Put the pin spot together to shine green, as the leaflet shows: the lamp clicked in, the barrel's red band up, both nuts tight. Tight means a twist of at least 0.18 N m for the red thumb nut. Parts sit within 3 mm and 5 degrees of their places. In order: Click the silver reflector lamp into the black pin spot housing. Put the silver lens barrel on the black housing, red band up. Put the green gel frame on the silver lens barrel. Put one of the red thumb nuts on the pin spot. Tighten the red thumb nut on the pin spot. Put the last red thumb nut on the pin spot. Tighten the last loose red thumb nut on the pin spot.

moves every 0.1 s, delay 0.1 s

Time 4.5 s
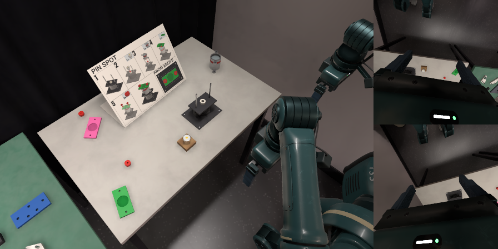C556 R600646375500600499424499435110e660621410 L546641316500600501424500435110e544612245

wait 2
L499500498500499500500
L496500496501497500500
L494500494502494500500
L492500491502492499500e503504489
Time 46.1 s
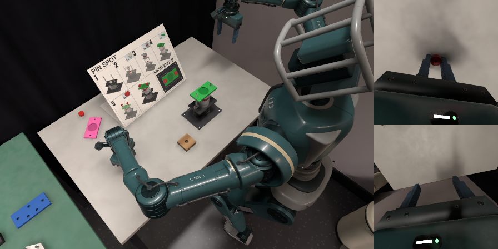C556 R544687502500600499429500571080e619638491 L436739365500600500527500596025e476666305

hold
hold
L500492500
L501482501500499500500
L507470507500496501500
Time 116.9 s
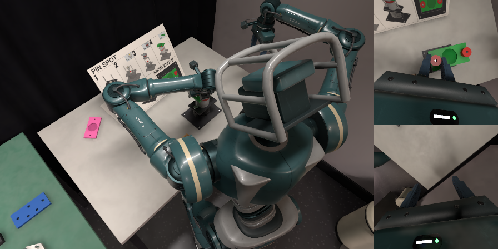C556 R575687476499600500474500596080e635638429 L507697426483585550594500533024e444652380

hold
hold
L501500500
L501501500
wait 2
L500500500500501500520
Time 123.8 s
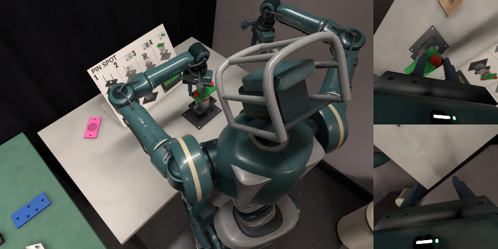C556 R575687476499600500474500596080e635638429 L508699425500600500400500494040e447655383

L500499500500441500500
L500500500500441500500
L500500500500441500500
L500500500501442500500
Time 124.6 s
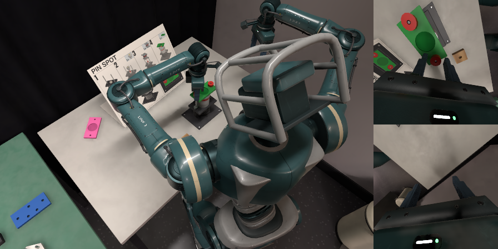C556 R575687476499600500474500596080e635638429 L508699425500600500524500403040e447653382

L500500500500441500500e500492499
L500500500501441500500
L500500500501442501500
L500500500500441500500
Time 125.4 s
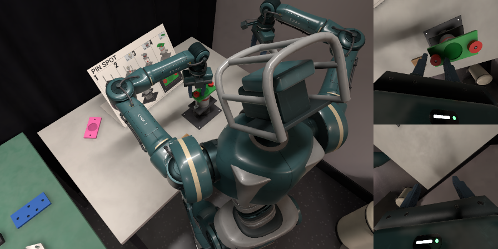C556 R575687476499600500474500596080e635638429 L508699425500600500592500540040e447648381

L500500500500445501500e501491499
L500500500500466501500
L500499500500487500500
L500500500
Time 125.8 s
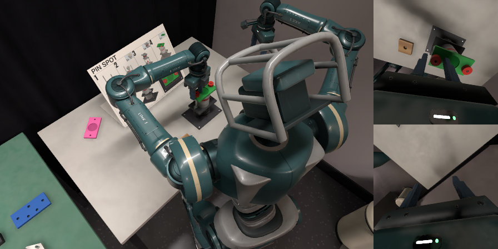C556 R575687476499600500474500596080e635638429 L508699425500600500559500581040e447646381

hold
L500500500500500500460
hold
hold
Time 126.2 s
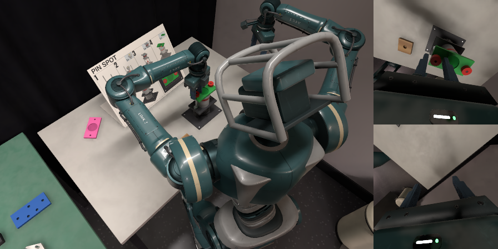C556 R575687476499600500474500596080e635638429 L508699425500600500559500581026e447646381

hold
L500500500500504500500
L500500500500524500500
L500500500500546500500
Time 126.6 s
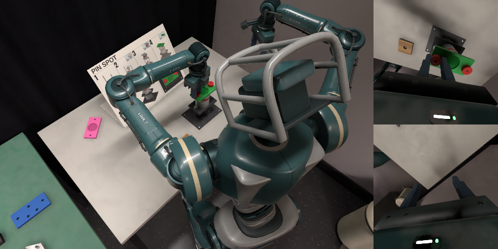C556 R575687476499600500474500596080e635638429 L508699425500600500570500572024e447646381

L500500500500555500500
L500500500500557500500
L500500500500558500500
L500500500499557500500
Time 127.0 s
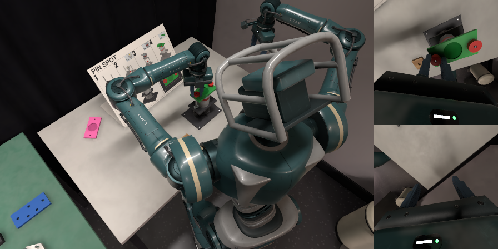C556 R575687476499600500474500596080e635638429 L508699425500600500600500496024e447649382

L500500500499557500500
L500500500500557499500
L500500500500558499500
L500500500499558500500
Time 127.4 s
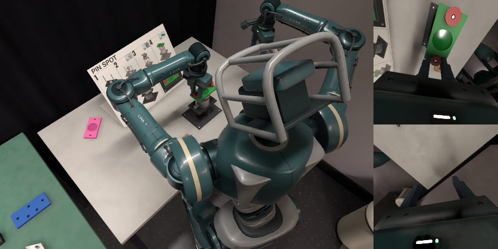C556 R575687476499600500474500596080e635638429 L508699425500600501562500422024e447652382

L500500500499558500500
L500500500499557500500
L500500500499558500500
L500500500499558500500e500501500
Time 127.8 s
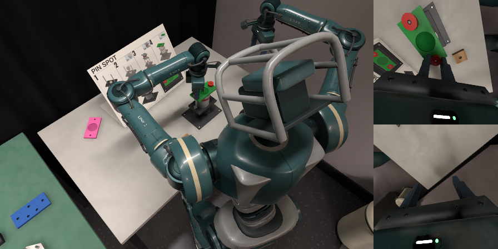C556 R575686476499600500474500596080e635638429 L508699425500600500482500402024e447654382

L500500500499558500500
L500500500499558500500
L500500500499558500500
L500500500499558500500
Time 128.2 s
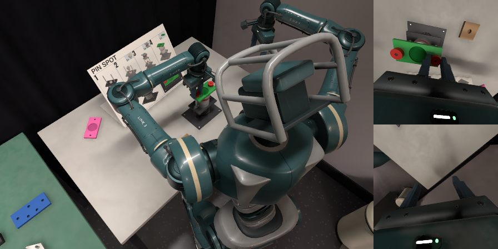C556 R575686476499600500474500596080e635638429 L508699425500600500414500449024e447655382

L500500500500558500500
L500500501500557500500
L500500501500558500500
L500500501500554500500
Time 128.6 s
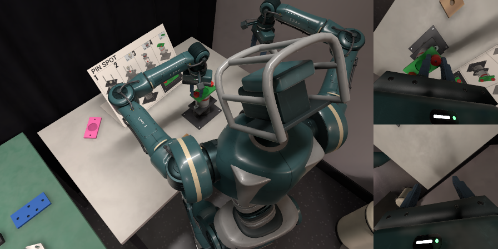C556 R575686476499600500474500596080e635638429 L508699425500600500405500532024e447657383

L500500501500534500500
hold
L500500500500502500500
hold
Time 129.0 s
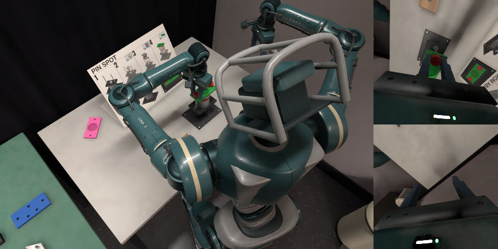C556 R575686476499600500474500596080e635638429 L508699425500600500419500559024e447657383

L500500500500497500515
L501500500500485500500
L501501500500471500500e499495499
L500501500500457500500
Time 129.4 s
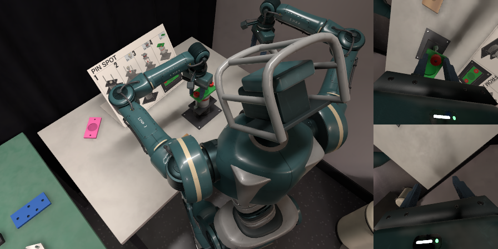C556 R575686476499600500474500596080e635638429 L508699425500600500408500540039e447656383

L500500500500446500500
L500500500500442500500
L500500500500441500500
L500500500500441500500
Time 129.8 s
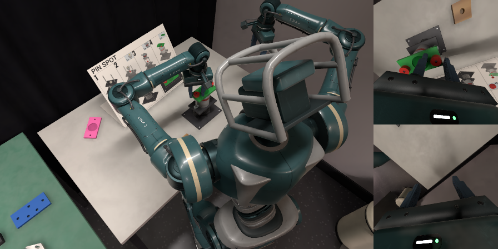C556 R575687476499600500474500596080e635638429 L508699425500600500408500460039e447655383

L500500500501441500500
L500500500501441500500
L500500500500442500500
L500500500500442500500e501494500
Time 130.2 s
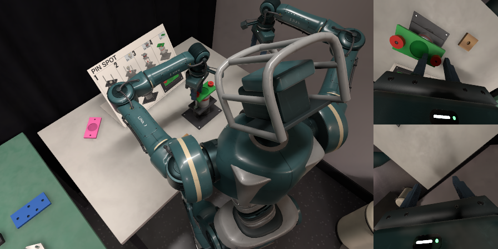C556 R575687476499600500474500596080e635638429 L508699425500600500472500404039e447654382

L500500500500441500500
L500499500500441500500
L500500500500441500500
L500500500500442500500
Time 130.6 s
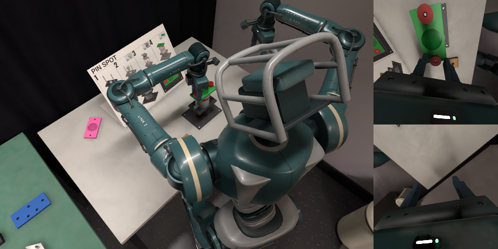C556 R575687476499600500474500596080e635638429 L508699425500600500547500412039e447652382

L500500500501442500500
L500500500501442501500e499492498
L500500500500441500500
L500500500500441500500
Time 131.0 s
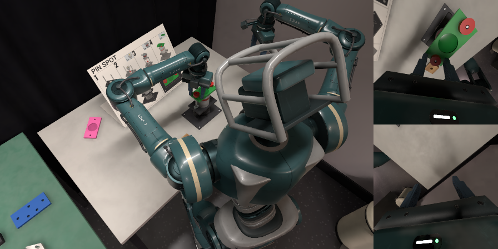C556 R575686476499600500474500596080e635638429 L508699425500600500599500489039e447649382

L499500501500441500500
L500500500500442500500
L500500500500441500500
L500500500500441501500e501491499
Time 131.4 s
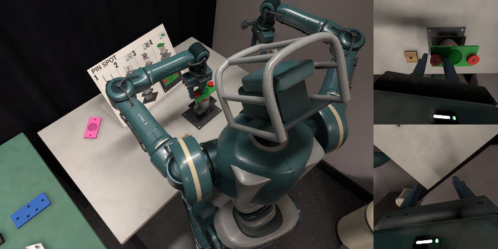C556 R575687476499600500474500596080e635638429 L508699425500600500579500561039e447648382

L499500500500441501500
L500500500501442500500
L500500499501445500500
L500499499500465500500
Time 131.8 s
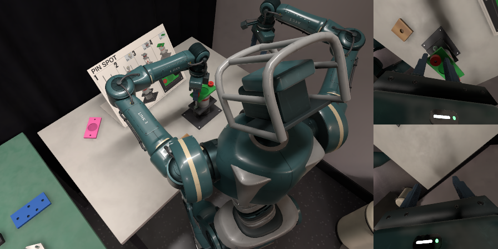C556 R575687476499600500474500596080e635638429 L508699425500600501496499600039e447644381

L500500500
L500501501500498500500
hold
L500500500
